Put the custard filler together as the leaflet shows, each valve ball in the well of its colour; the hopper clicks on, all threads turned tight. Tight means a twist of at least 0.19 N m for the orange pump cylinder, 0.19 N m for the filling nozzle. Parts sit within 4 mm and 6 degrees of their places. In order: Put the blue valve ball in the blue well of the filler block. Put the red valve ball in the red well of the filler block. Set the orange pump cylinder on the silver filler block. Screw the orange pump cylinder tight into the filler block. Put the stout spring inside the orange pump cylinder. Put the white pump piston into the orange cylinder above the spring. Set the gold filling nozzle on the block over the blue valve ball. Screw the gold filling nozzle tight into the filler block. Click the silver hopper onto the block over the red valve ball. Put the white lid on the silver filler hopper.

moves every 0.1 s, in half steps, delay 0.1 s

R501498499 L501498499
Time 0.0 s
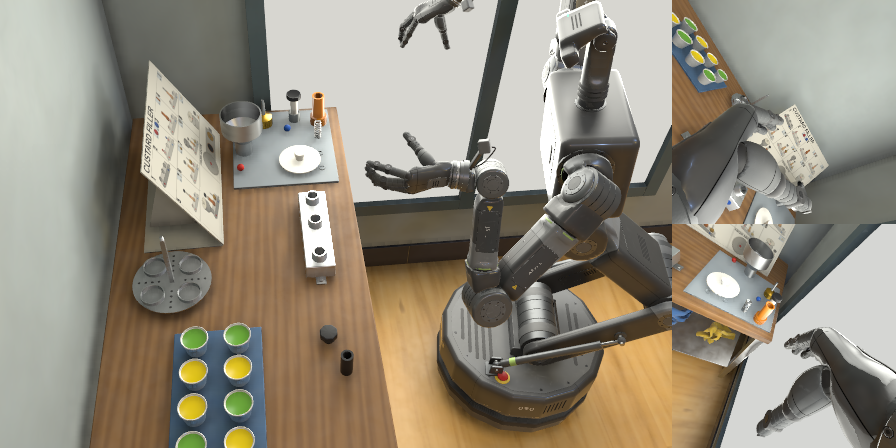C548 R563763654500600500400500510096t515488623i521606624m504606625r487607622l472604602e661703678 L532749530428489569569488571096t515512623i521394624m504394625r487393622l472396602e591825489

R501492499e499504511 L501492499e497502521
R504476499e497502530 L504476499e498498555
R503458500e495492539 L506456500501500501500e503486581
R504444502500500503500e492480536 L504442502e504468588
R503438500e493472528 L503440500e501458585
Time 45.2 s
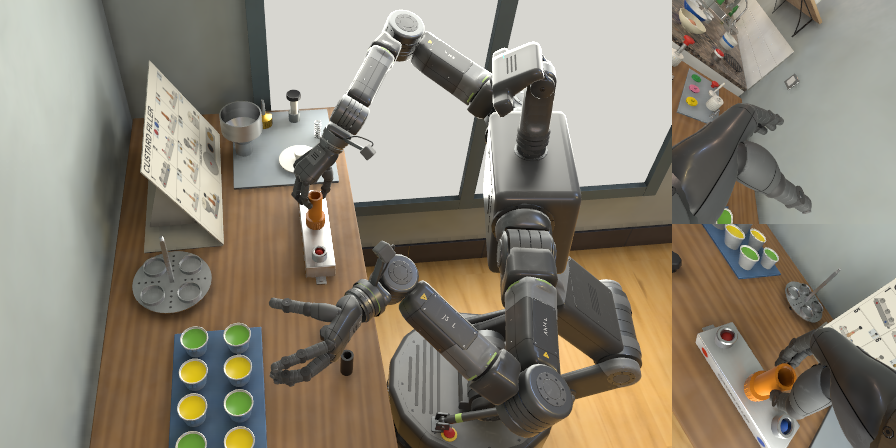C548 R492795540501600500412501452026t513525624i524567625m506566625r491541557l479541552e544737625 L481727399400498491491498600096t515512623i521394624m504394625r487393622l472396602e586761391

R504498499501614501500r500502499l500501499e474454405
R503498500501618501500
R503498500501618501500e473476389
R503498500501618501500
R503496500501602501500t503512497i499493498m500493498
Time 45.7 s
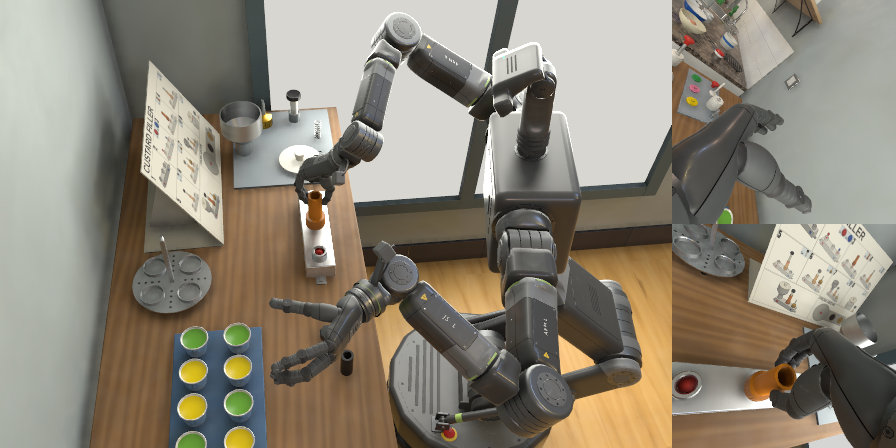C548 R492795540500600500414501551026t513525624i524566625m506566625r490543556l478542551e537728598 L481728399400498491491498600096t515512623i521394624m504394625r487393622l472396602e585761391

R503498500501562501500t501502500i500499500m500499500
Rt500499500i500501500m500501500
Rt500499500i500502500m500501500
Rt501498500i500502500m500502500
Rt501498500i500502500
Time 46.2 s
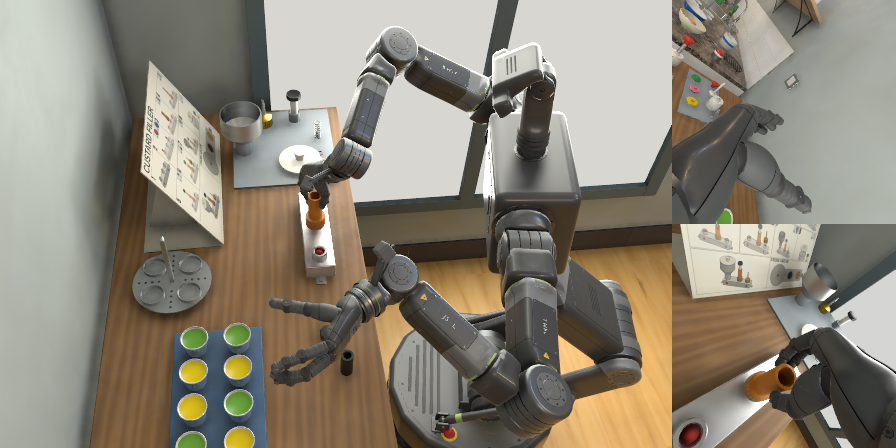C548 R492795540500600500438500578030t513523624i524569625m506568626r490543556l478542551e536729592 L481727399400498491491498600096t515512623i521394624m504394625r487393622l472396602e585761391

Rt501494500i500506500m500508499r500498502l500498502
Rt501495500i500506500r500499504l500499503
Rr500498507l501498506
R501496501500496500500t501499500m500502500l500500504
R501496501500464500500r500500504l500499502e509490525
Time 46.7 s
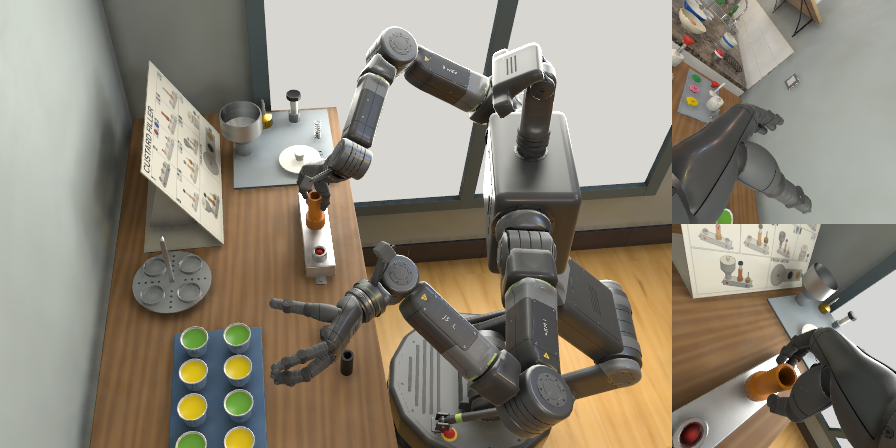C548 R492795539500600500438500578043t514518624i524575625m506576625r490541561l479540555e536729592 L481728399400498491491498600096t515512623i521394624m504394625r487393622l472396602e585761391

R501498501499422499500r500500502l500500502
R504498504499394499500r500500502
R504498504499384501500e526512603
R504498502499384501500r500500502l500500502
R503498500499384501500
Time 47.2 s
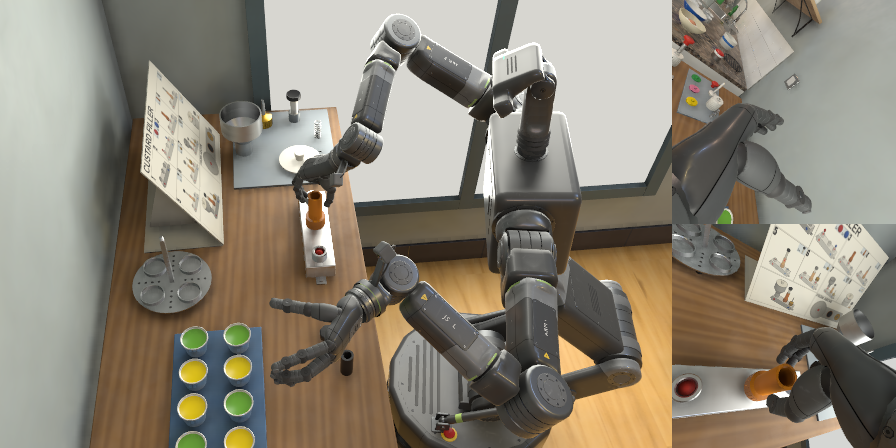C548 R492795540501600500404500527043t515518624i524575625m506576625r490541565l478540558e539729607 L481727399400498491491498600096t515512623i521394624m504394625r487393622l472396602e585761391

R501498501499392501500e525540582
R500496503499398501500r500499500l501499501
R501498501500406500500
R501498501499408499500
R500498503497410500500e489570518
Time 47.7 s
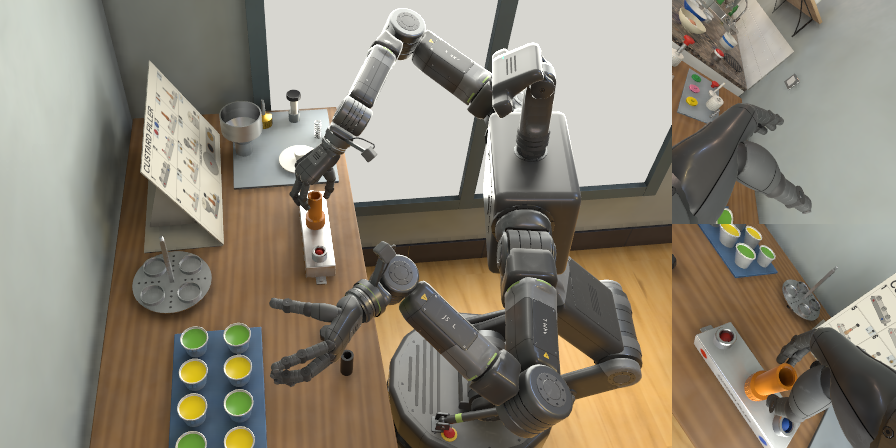C548 R493795539500600501424501436043t515518624i524575625m506576625r490540566l479539560e544741627 L481727399400498491491498600096t515512623i521394624m504394625r487393622l472396602e585761391

R500496503499406501500e477600504
R500498503499402501500e466610480
R501500504500396500500
R500500503500390500500
R501500501501386501500
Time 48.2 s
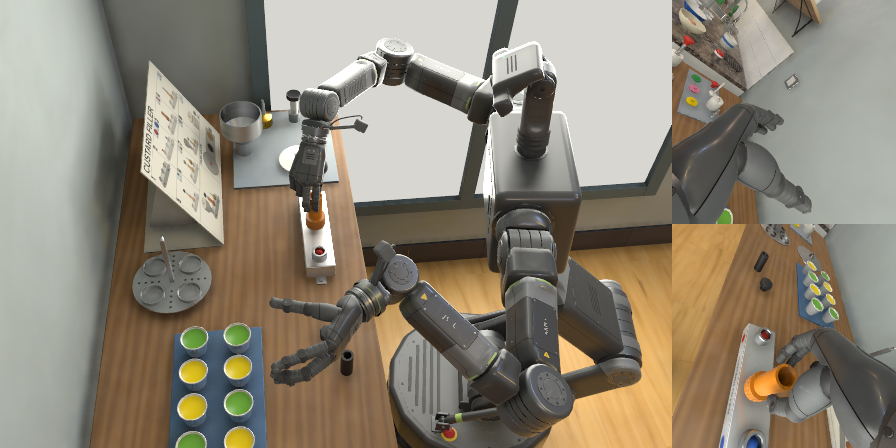C548 R492795540500600500495500400043t515518624i524575625m506576625r490540566l479539560e537761621 L481727399400498491491498600096t515512623i521394624m504394625r487393622l472396602e586761391

R501498499499384501500e456506400
R503498500499382501500t500505500i500495500m500496500
R503498500501382501500e467476379
R503498500501404501500i500495500m500496500e477468397
R501494501501444501500t500504500i500495500m500496500
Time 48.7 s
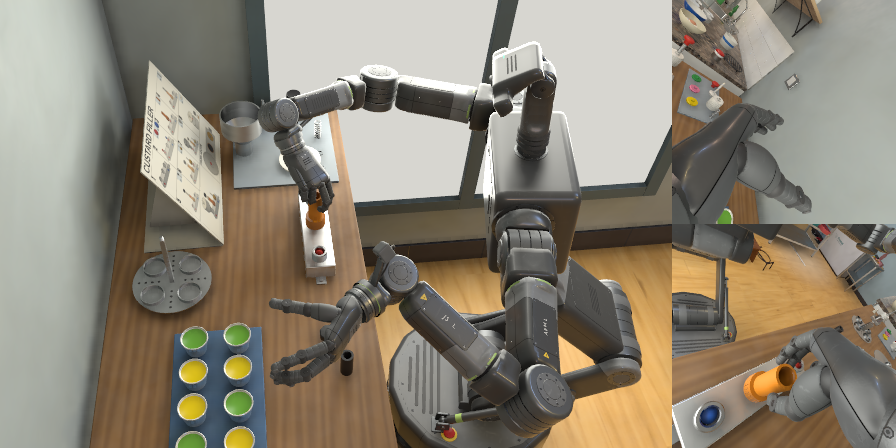C548 R492796539500600499580499440035t515522624i524571625m506573625r490540566l479539560e528759596 L481728399400498491491498600096t515512623i521394624m504394625r487393622l472396602e586761391

R501496504501478501500i500495500m500496500
Rt500504500i500495500m500496500
Rt500499500i499500500m500496500e500490494
Rm500496501
R503498500501522501500t501503499i499497499m500499500
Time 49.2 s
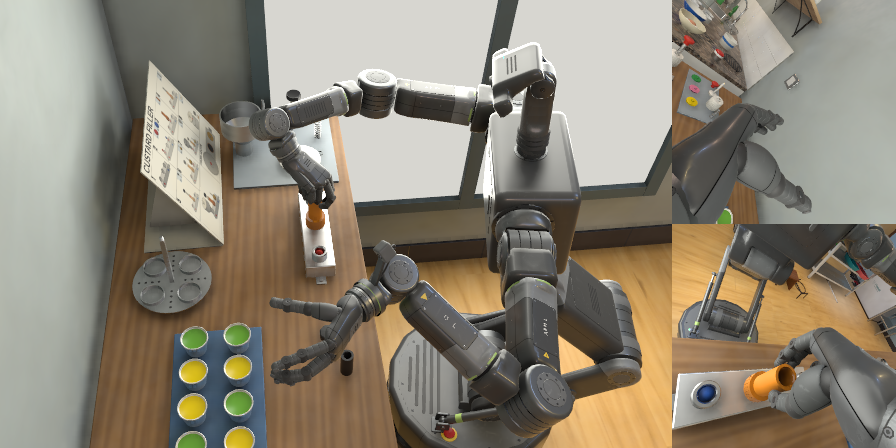C548 R492795540500600499589499454030t514523624i524568626m506568625r490540566l479539560e528757593 L481727399400498491491498600096t515512623i521394624m504394625r487393622l472396602e586760391

R501500501501562501500t501512498i499493499m500497499r500501498l500500498
R501498504500598500500t501517496i499490498m500495497r500500497
R503498506500614500500t502517496l501500497
R504498504499618501500t504517496i499489497m500493497r500500497
R504498502499620501500t506519495i499488496m500492497r500500497l501501497e545486602
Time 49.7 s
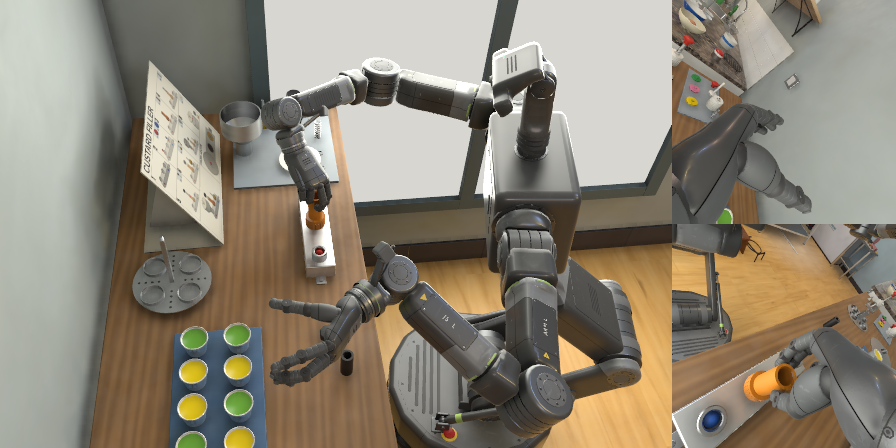C548 R492796540500600501544501410026t512526624i524567626m506567625r490540563l479539557e534759615 L481728399400498491491498600096t515512623i521394624m504394625r487393622l472396602e586761391

R504498502497614500500i498487496m499491497
R504498502497608500500t507520495r500500497l500500498e541454560
R504496502499600501500l500500498
R504496502499596501500r500500497l500500498
R504498502499592501500
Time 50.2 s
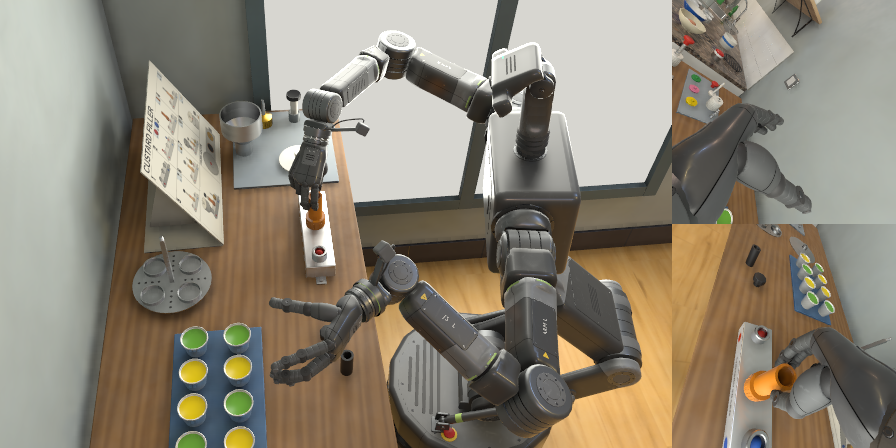C548 R492796540500600501455501411026t513526624i524567625m505566625r491540559l479540554e543749628 L481727399400498491491498600096t515512623i521394624m504394625r487393622l472396602e585761391

R504498502499590501500t506520494r499501498l500501498e509432484
R504498499500592500500
R504498499500596500500e491438451
R504498499501604501500m500492497r500502499l500501499
R503498500501612501500
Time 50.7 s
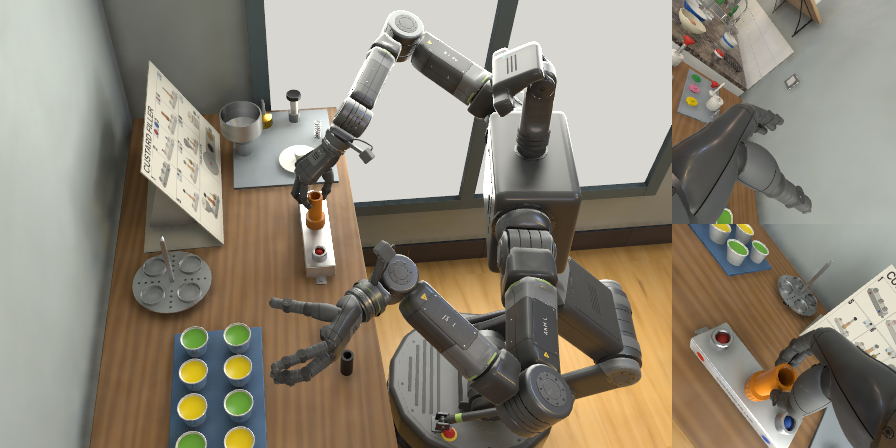C548 R492796540501600499405501469026t513526624i523567625m505566625r490541557l479541552e542735620 L481728399400498491491498600096t515512623i521394624m504394625r487393622l472396602e585761391

R503498500501616501500e470462398
R503498500501618501500
R501498499501618501500
R501498499501614501500t505516496i499489497m500494498e476498395
R501496499501578501500t502506499i500496499m500498499
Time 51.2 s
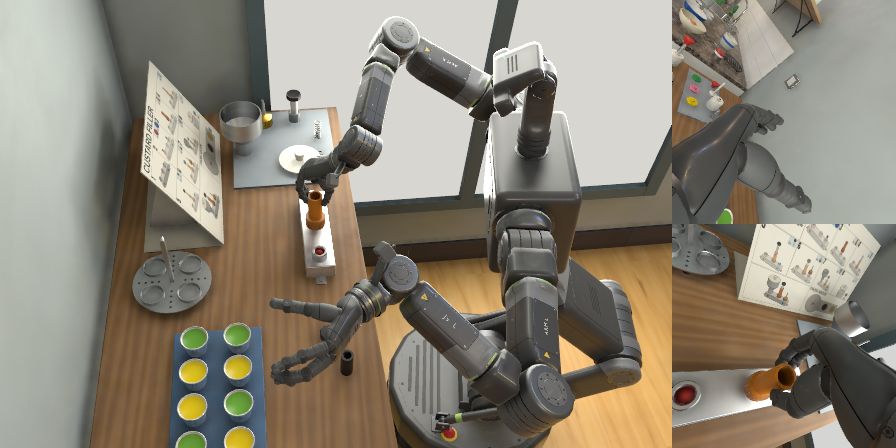C548 R492796540500600499421500561026t513526624i523567625m506566625r490542556l478542551e536730596 L481728399400498491491498600096t515512623i521394624m504394625r487393622l472396602e586761391

R501496499501536499500t500499500i500501500m500501500
Rm500501500
R501498501t501498500i499502500m500501500
Rt501498500i500502500m500502500
R501498501501494501500t501495500i500505500m500505500r500500501l500500501
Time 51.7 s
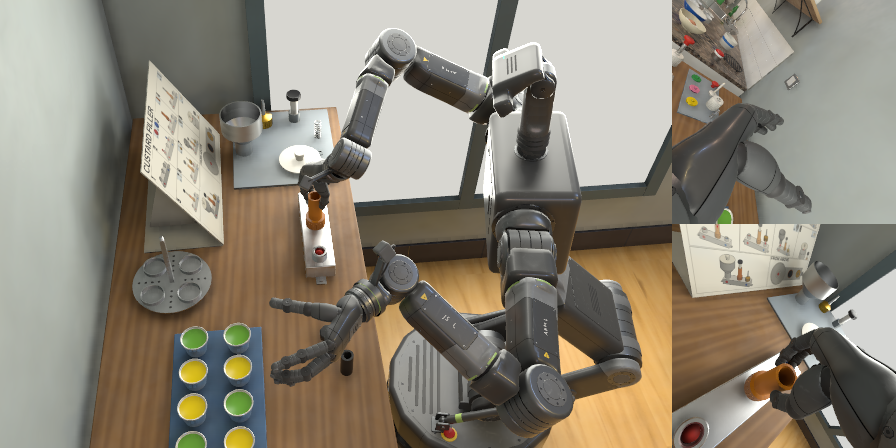C548 R492796539500600500439500579031t513524624i523570626m506569625r490542556l478542551e535730592 L481727399400498491491498600096t515512623i521394624m504394625r487393622l472396602e586761391

R501498501501458501500t501494500i500506500m500507500r500500503l500500503
R503498503500418500500t501495500r500499503l500499503e516494569
R504496504497392500500t501497500m501503500r500498507l501498505
R504496504499384501500l500499503e528510604
R503498503499384501500r500500504l500500503
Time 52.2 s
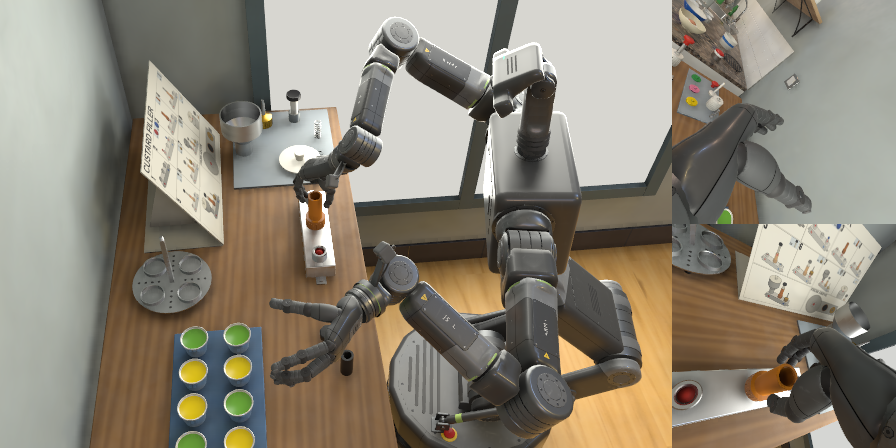C548 R492796539500600500406500535043t514518624i523576626m506576625r490541562l478540555e537730603 L481727399400498491491498600096t515512623i521394624m504394625r487393622l472396602e586761391

R503498500500384500500r500500502l500500502
R501496501500390500500r500500502e527540584
R501498501499398501500
R500496503497404500500l500500501
R500500503497406500500
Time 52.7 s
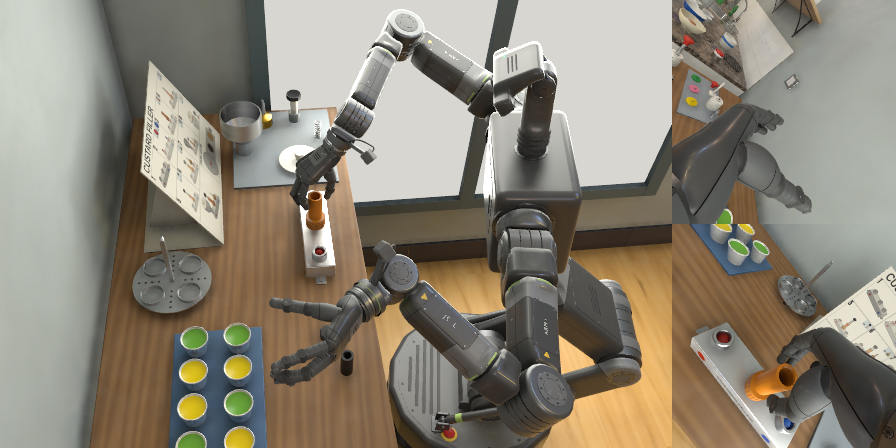C548 R493796540500600501420501439043t514518624i523576626m507576625r490540566l478540558e544740626 L481727399400498491491498600096t515512623i521394624m504394625r487393622l472396602e586761391

R499498501499408501500
R499498501499406501500e478582496
R500498503500402500500l501499501
R501500504500396500500
R501498501500388500500
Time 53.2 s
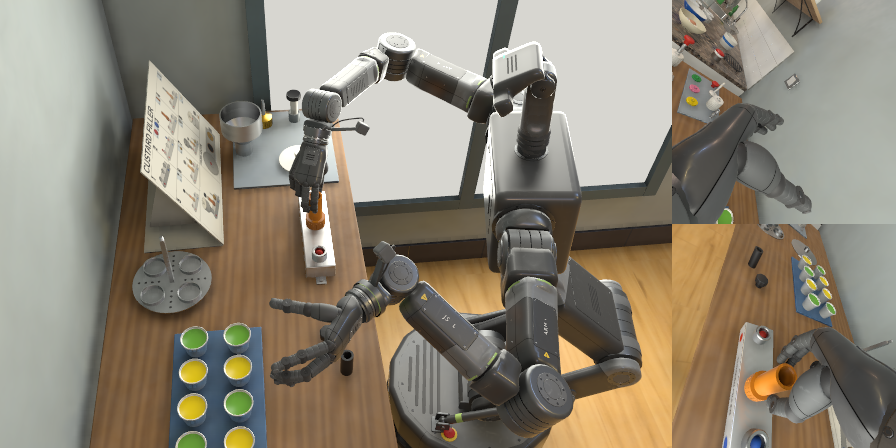C548 R492796540500600500490500401043t514518624i523576626m507576625r490540566l479539559e539757624 L481728399400498491491498600096t515512623i521394624m504394625r487393622l472396602e586761391

R503498500500384500500
R503498500499382501500i500499500
R501498501499384501500t501505500i500494500m500495500e459496386
R501500501501384501500
R503498500501410501500i500494500m500495500e480472403
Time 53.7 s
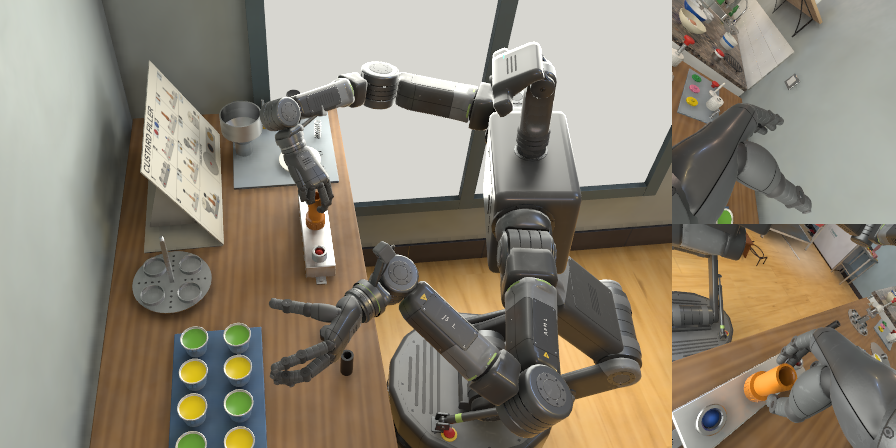C548 R492796540500600499577499436036t515521624i523572626m507572625r490540566l479539560e529760600 L481728399400498491491498600096t515512623i521394624m504394625r487393622l472396602e586761391

R504498502501450501500t500504500i500494500m500495500
Ri500494500m500495500
Rt500498500i500494500m500495500
R503498503i500499499m500495500
R501498501t501506499i500496499m500498499
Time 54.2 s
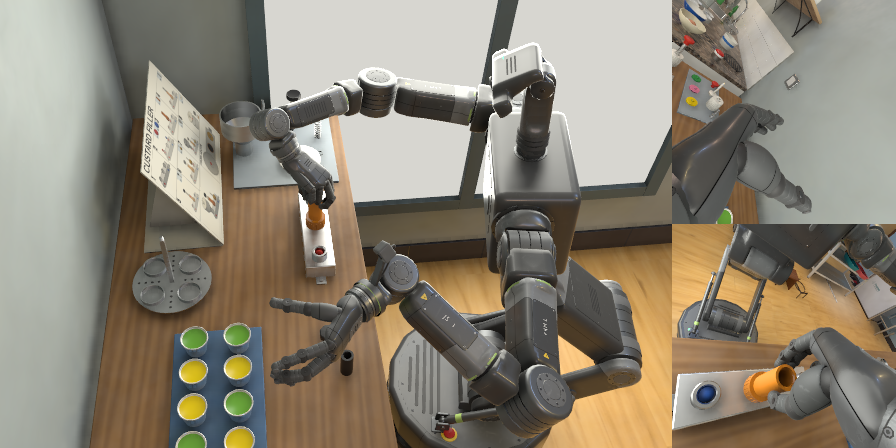C548 R493796540500600499589499454031t515521624i524566626m507567626r490540566l479539560e528758594 L481727399400498491491498600096t515512623i521394624m504394625r487393622l472396602e585761391

Rt501515497i499492497m500495497r500500497l500500498
Rt502523495i499488497m499491496
R501498501501510501500m499490496l501500497
R501498501501548501500t501520495i498487497r500500497l501501497e509496549
R501498501500588500500i498487496m500490496
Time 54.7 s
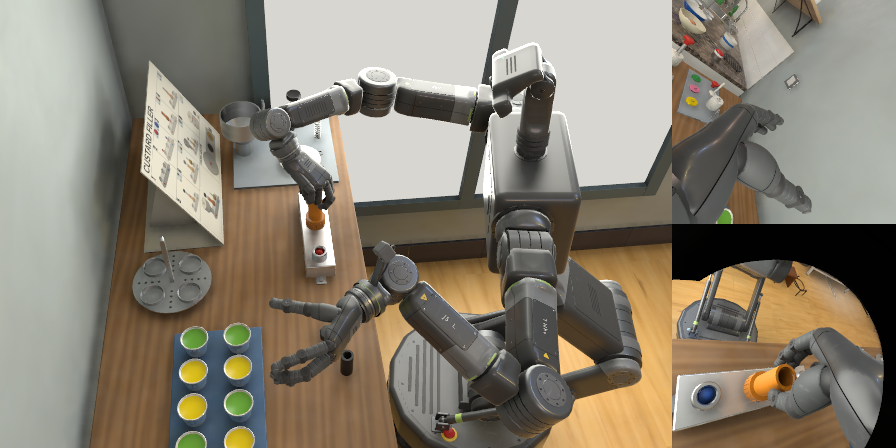C548 R492796539500600500586500450026t515525624i525566626m506566625r490540563l479539557e528758594 L481728399400498491491498600096t515512623i521394624m504394625r487393622l472396602e585761391

R503498503499612499500r500500497l500500498e532500614
R503498503497618500500r500500497l500500498
R501498501499618501500e547482603
R501498501499616501500t505519495r500501497l500501498
R501498501499608501500e545444562
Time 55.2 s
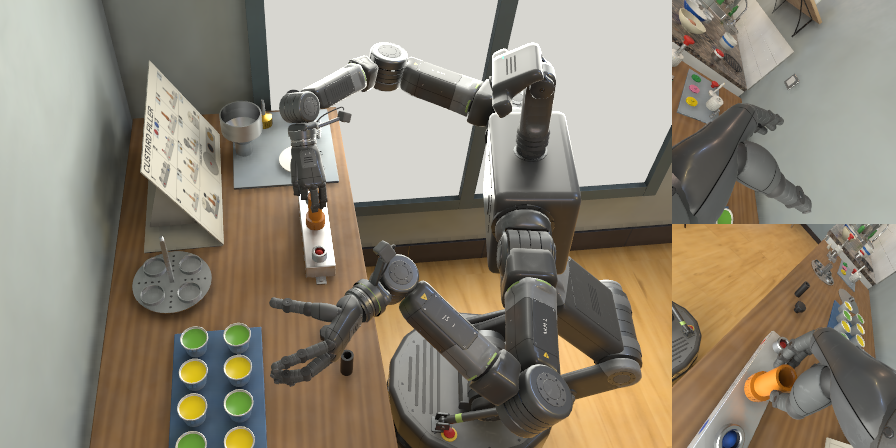C548 R492796539500600501502501400025t513525624i525565625m506566625r491540559l479540553e538755622 L481728399400498491491498600096t515512623i521394624m504394625r487393622l472396602e585761391

R503498503499600501500
R503498503499594501500t505520494m499490497r499501499l500501498e533420519
R503498503499590501500
R503498503499588501500
R503498503500588500500r500501499
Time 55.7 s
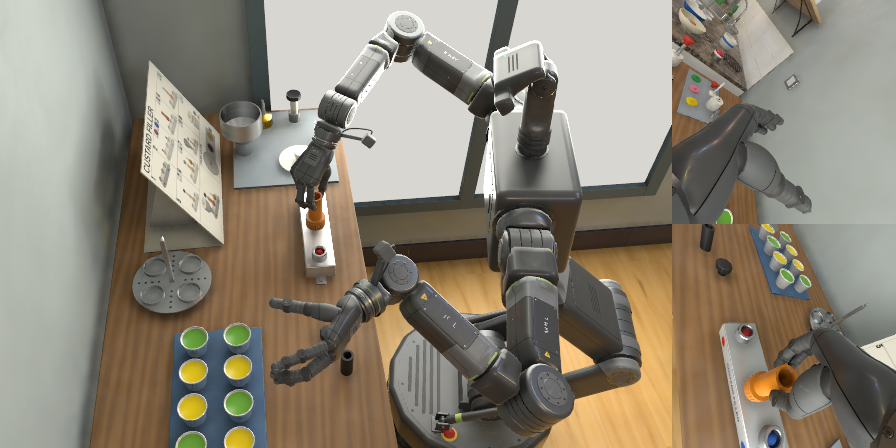C548 R492796539500600500430500429025t514525624i525565625m505566625r490542557l478541551e545737627 L481728399400498491491498600096t515512623i521394624m504394625r487393622l472396602e586760391

R503498503500590500500e489470461
R504498502500596500500
R504498502500604500500
R503498500501612501500
R503498500503618500500t505519495i497486496r500501500
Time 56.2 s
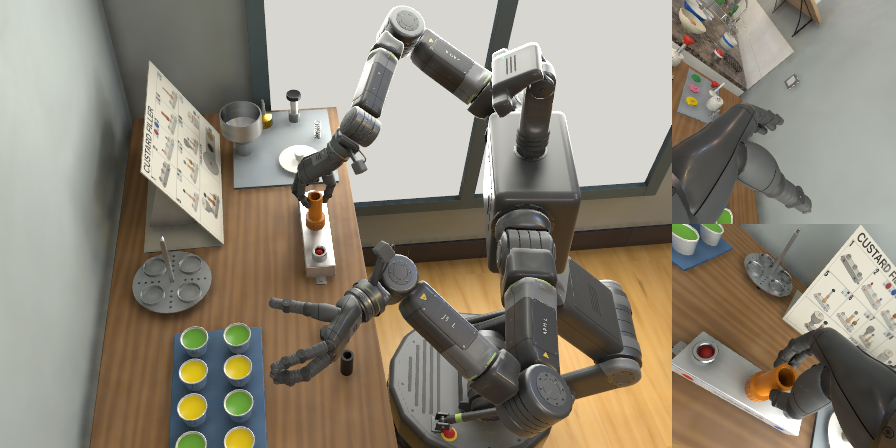C548 R492796540501600499400500494025t514525624i525565625m505566625r490542556l478541551e543731618 L481727399400498491491498600096t515512623i521394624m504394625r487393622l472396602e585761391

R503498500503618500500
R503498500501618499500e473492389
R504498502501602499500t503512497i498492498m500494498e486488400
R504498502503562500500t500502500i500499500m500499500
R504498502501524501500t500499500i500501500m500501500r500499500
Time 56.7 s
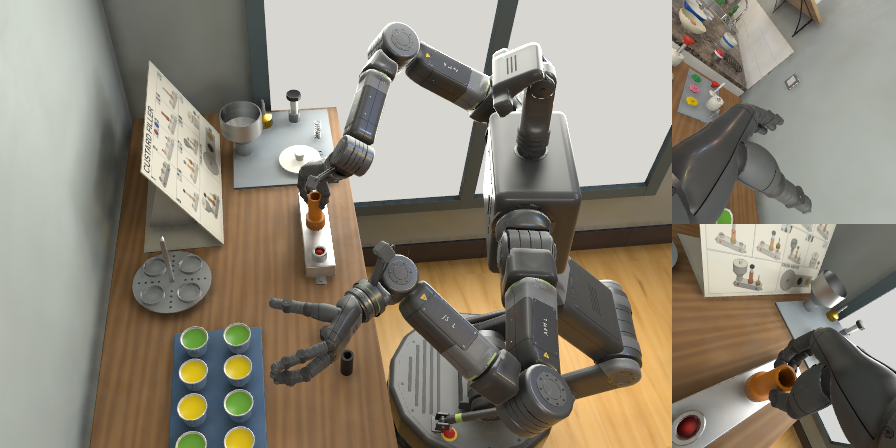C548 R492796540500600500437500578027t514524624i525566626m505566625r490543556l478541551e537727591 L481728399400498491491497600096t515512623i521394624m504394625r487393622l472396602e585761391

R504498502500504500500t500499500i500502500m500502500
Rt501499500i500502500m500502500
Rt501498500i500502500m500502500
R503498500500482500500t500493500i500509499m500507500r500499502l500499501
R501498501500442500500t500494500i499508499r500499504l500499503
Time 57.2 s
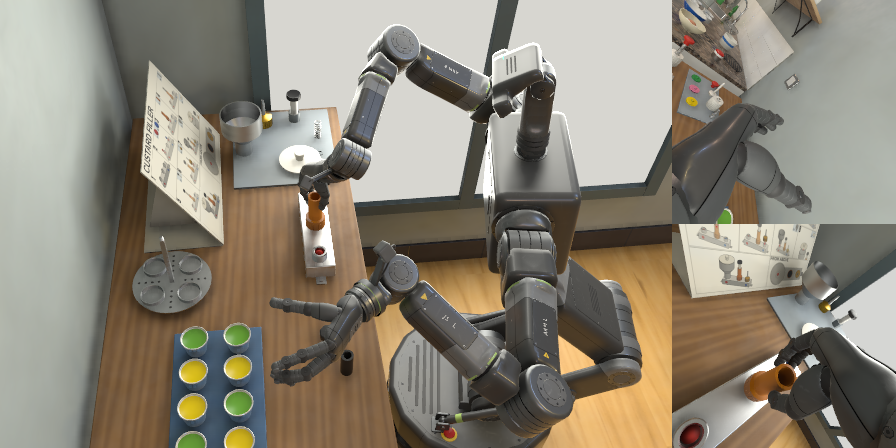C548 R492796539500600500436500577034t515521624i525570626m505570625r490542557l478541551e537727591 L481728399400498491491498600096t515512623i521394624m504394625r487393622l472396602e585761391

R503498503500404500500t500497500m501505500l501498507e518494577
R504498504500386500500i499502500r500499506
R504496502500382500500l500500503
R503498500499384501500r500499504l500500502e527530602
R501498501499386501500l500500502
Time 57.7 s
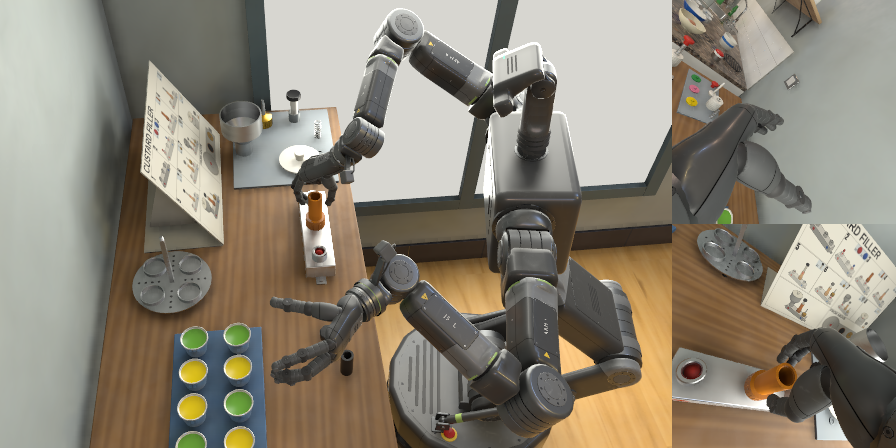C548 R493796539500600500400500498043t515518624i524576625m506575625r490540564l478540557e542730614 L481727399400498491491498600096t515512623i521394624m504394625r487393622l472396602e585761391

R503498503499396501500r500500502
R500496503499404501500
R500496503499410501500
R500498503500412500500
R500498503500412500500e482578510
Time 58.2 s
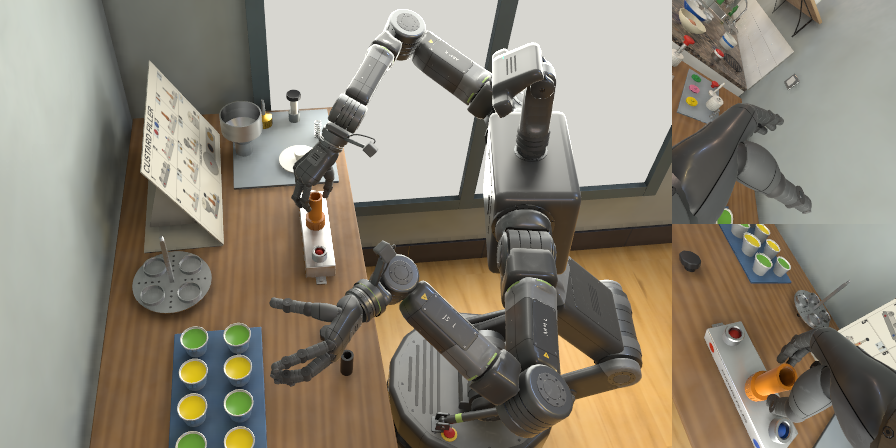C548 R493796540500600500434500425043t515518624i524576625m506575625r490540566l479539559e544741628 L481727399400498491491498600096t515512623i521394624m504394625r487393622l472396602e585761391

R499498501500406500500e472612498
R500500503500402500500e465608475
R501502504500394500500
R501498501500388500500
R503498500500384500500
